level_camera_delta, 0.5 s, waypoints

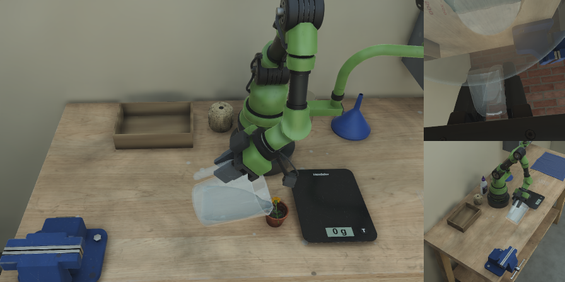R 28 600 555, -72 69 3, -4 0 -100, 22. Camera 775, 0 68 73, 100 0 0

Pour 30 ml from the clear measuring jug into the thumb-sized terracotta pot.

R496500501500500494478
